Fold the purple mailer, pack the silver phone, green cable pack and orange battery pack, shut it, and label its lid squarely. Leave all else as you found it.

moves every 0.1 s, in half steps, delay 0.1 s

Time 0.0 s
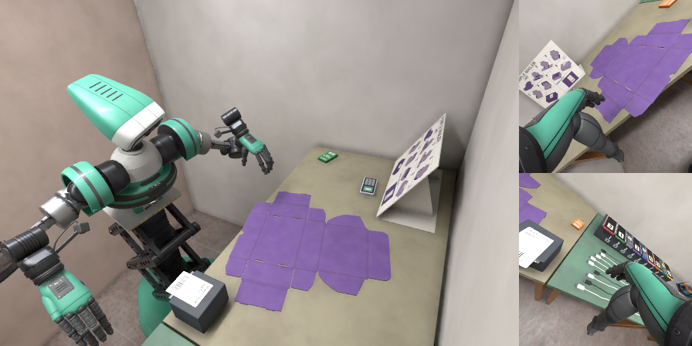C533 R392654346500600501579500439096t515488623i521606624m504606625r487607622l472604602e304648386 L480661504500600500420500560096t515512623i521394624m504394625r487393622l472396602e455675576

hold
R500496500 L500496500
R499486502e502492501 L499486502e497484505
R499472502e503482502 L499472502e493466510
R496456502498500499500e502470504 L499458502498500499500e488450514
R496452502e507466504 L496452502e488444514
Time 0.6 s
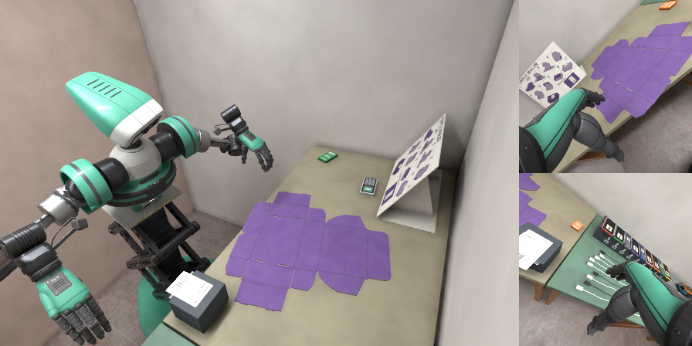C533 R392650346501600501579500439096t515488623i521606624m504606625r487607622l472604602e304647386 L480657504500600499420500560096t515512623i521394624m504394625r487393622l472396602e455672577

R499444502e511462502 L497444501e492436512
R502440501e513458502 L500440500e496432509
R502446501e511458502 L502448501e493438510
R500454500e507460504 L500454500e492446509
R500458500e504460505 L500456500e490448508
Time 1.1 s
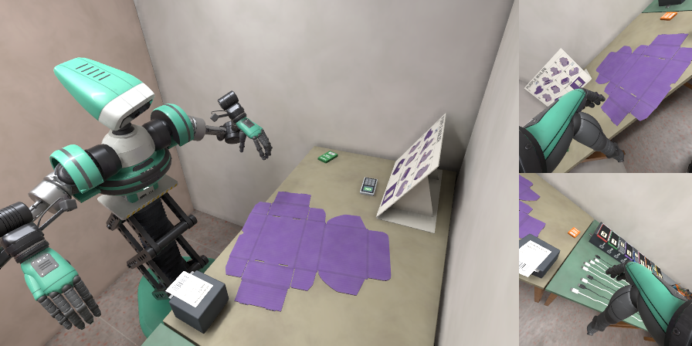C533 R391636347501600500579499439096t515488623i521606624m504606625r487607622l472604602e307637387 L479644505500600499420500560096t515512623i521394624m504394625r487393622l472396602e453656580

R500452500e505458503 L500450500e493444507
R500454500e504458505 L500454500e493446507
R500456500e504458505 L500456500e493448507
R501456498e504458505 L500456500e493450507
R503456499e505458503 L500454500e494448506
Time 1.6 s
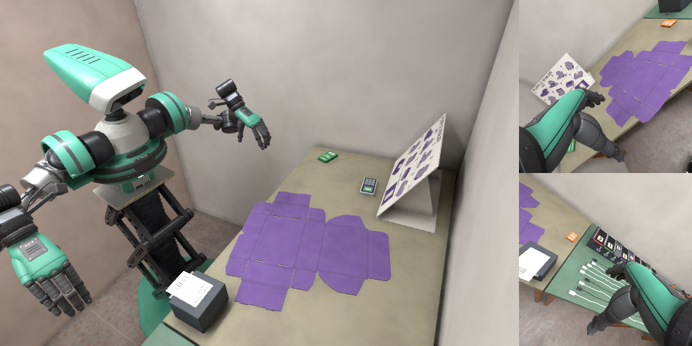C533 R391625347501600500580499439096t515488623i521606624m504606625r487607622l472604602e308626388 L479632505500600499420500560096t515512623i521394624m504394625r487393622l472396602e451643582

R500460500e502458504 L500458500e494452506
R500460500e502460504 L500460500e494454506
R500460500e504462505 L500462500e495454504
R502458501e505462503 L501460498e495452504
R500460500502500501500e504460505 L503460499e495452504
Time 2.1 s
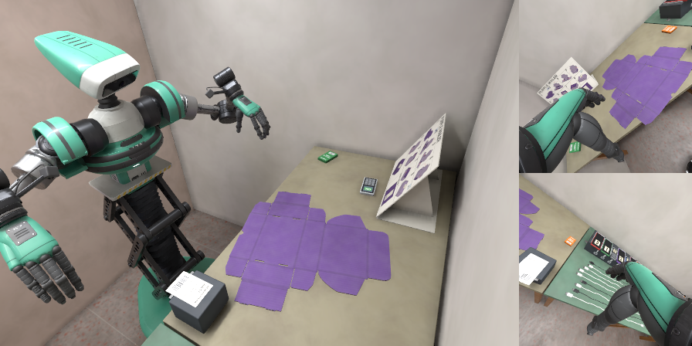C533 R392614346501600500580499439096t515488623i521606624m504606625r487607622l472604602e309616389 L479622504500600499420500560096t515512623i521394624m504394625r487393622l472396602e450630583

R500460500e505458503 L502458501e495450504
R501462498e505460503 L500460500e495450504
R500466500e499462504 L500466500e493454507
R500476500e497470505 L500476500e492462509
Re499484504 L500488500e494476506
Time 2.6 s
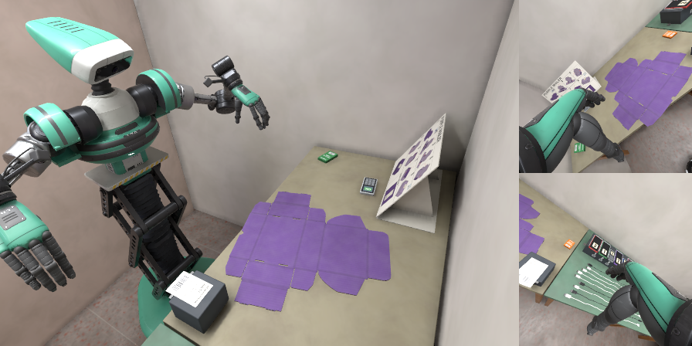C533 R392605346500600501580500439096t515488623i521606624m504606625r487607622l472604602e310606389 L480612504500600499420500560096t515512623i521394624m504394625r487393622l472396602e449618584

hold
L500498500500500500500
L500498500
hold
R500496500
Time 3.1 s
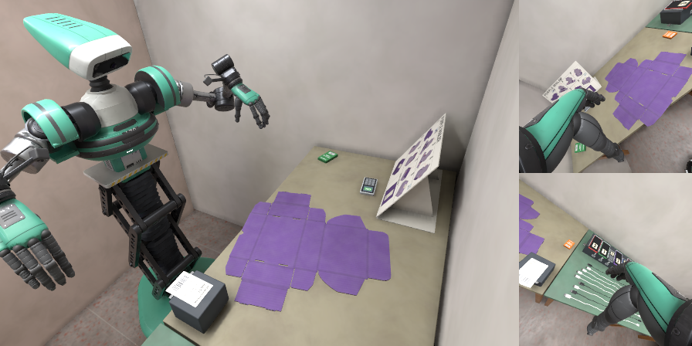C533 R392605346500600501580500439096t515488623i521606624m504606625r487607622l472604602e310605390 L480612504499600499420500560096t515512623i521394624m504394625r487393622l472396602e448616585

hold
B504499503
B509497507
B516495511
L506500494502500501500 B521494515
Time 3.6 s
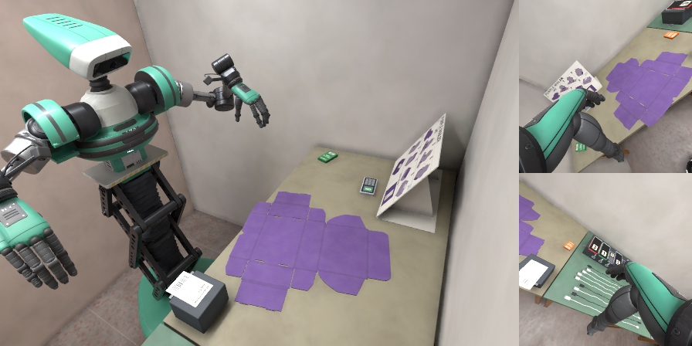C533 R394604346501600500580500440096t515488623i521606624m504606625r487607622l472604602e312605388 L480611505500600499420501559096t515512623i521394624m504394625r487393622l472396602e448616585

L504500493 B527493519
B531491523
B536490526
B539489529
B543489531
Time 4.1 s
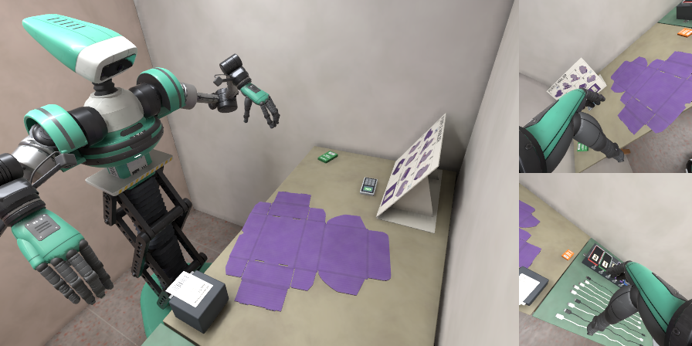C533 R416604336500600501584500446096t515488623i521606624m504606625r487607622l472604602e329605374 L490611501500600499415500553096t515512623i521394624m504394625r487393622l472396602e451615580

B544488532
B546488533
B546488533
B546488533
B545488532
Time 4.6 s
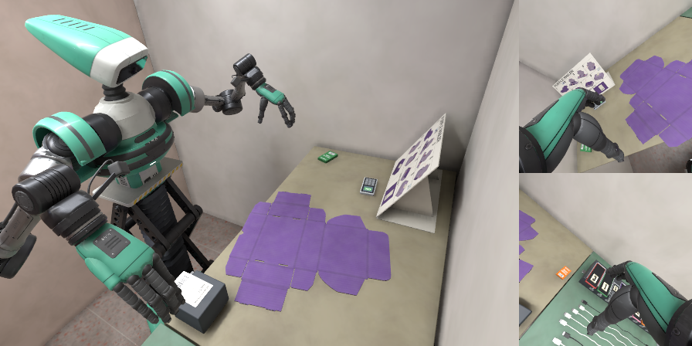C533 R450604326500600501590500456096t515488623i521606624m504606625r487607622l472604602e358605355 L504612498499600499410500543096t515512623i521394624m504394625r487393622l472396602e457615572

B543488531
B540489529
B536490526
B532491523
B527493520
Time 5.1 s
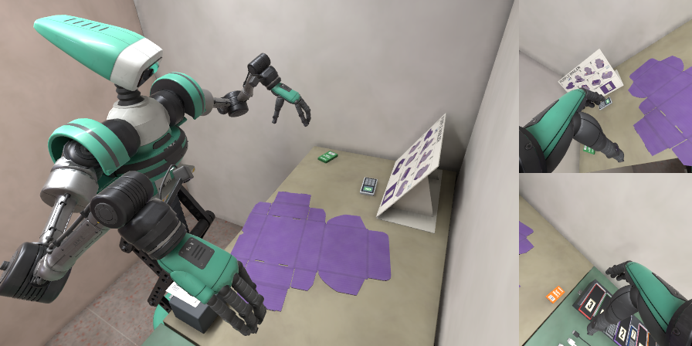C533 R481605320500600501594500466096t515488623i521606624m504606625r487607622l472604602e387605339 L518612497499600499406500534096t515512623i521394624m504394625r487393622l472396602e463615566

B522494516
B516496512
B510497507
hold
hold
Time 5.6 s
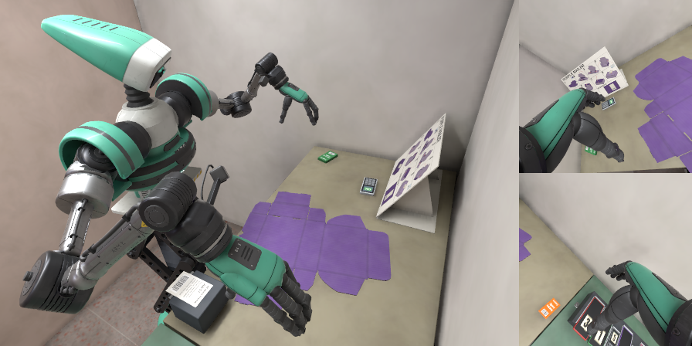C533 R495605319500600501595500470096t515488623i521606624m504606625r487607622l472604602e402604332 L524612497499600499405500530096t515512623i521394624m504394625r487393622l472396602e466615563

hold
hold
hold
hold
hold
